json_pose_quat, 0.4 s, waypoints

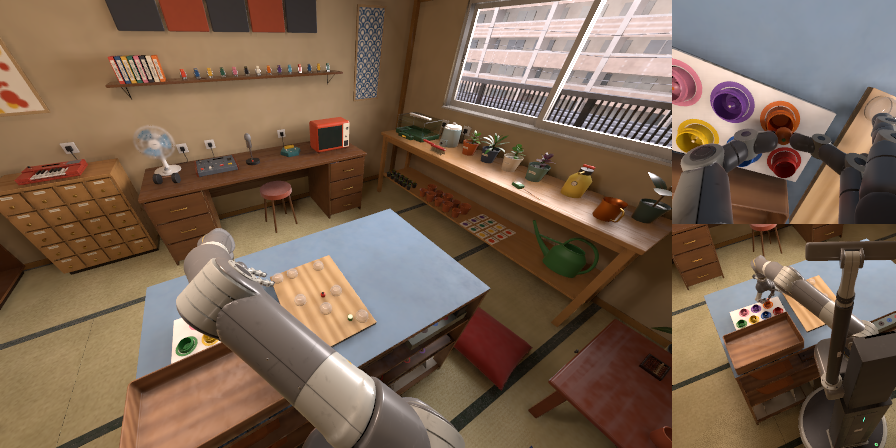R 652 343 74, 2 -4 -100, 50 -86 4, 14, tips 0 -20 158, 30 116 164, 0 17 160, -30 115 165. Base. Camera 24 136 854, 77 -20 -61, -25 -97 0
{"arm": {"position": [0.652, 0.343, 0.074], "rotation": [0.021, 0.965, 0.260, 0.003], "gripper": 0.014, "thumb": [0.000, -0.020, 0.158], "index": [0.030, 0.116, 0.164], "middle": [0.000, 0.017, 0.160], "ring": [-0.030, 0.115, 0.165]}, "base": [0.000, 0.000, 0.000]}

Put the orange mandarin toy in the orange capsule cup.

{"arm": {"position": [0.653, 0.347, 0.070], "rotation": [0.018, 0.965, 0.260, 0.005], "gripper": 0.000, "thumb": [0.000, -0.018, 0.157], "middle": [0.000, 0.014, 0.159], "ring": [-0.030, 0.120, 0.161]}}
